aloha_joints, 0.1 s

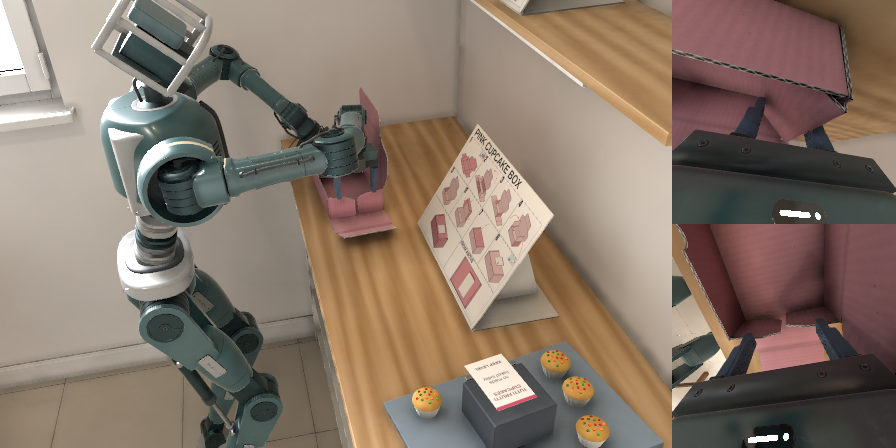R joints 94 8 -103 79 -83 79 -19, 477 16 79, 0 1 -100, 100 -2 0, 84. L joints 90 56 -111 119 -137 59 -102, 500 225 52, 59 -2 -81, 4 100 0, 50. Torso joints 428. Base. Camera 36 -1446 984, 21 81 -55, 95 -29 -7
[1.573, 0.981, -1.936, 2.073, -2.398, 1.032, -1.777, 0.46, 1.645, 0.146, -1.796, 1.383, -1.449, 1.371, -0.331, 0.76, 0.428, 0.000, 0.000, 0.000]

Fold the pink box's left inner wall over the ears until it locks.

[1.568, 0.986, -1.941, 2.058, -2.394, 1.020, -1.793, 0.37, 1.627, 0.141, -1.813, 1.382, -1.462, 1.358, -0.330, 0.77, 0.428, 0.000, 0.000, 0.000]
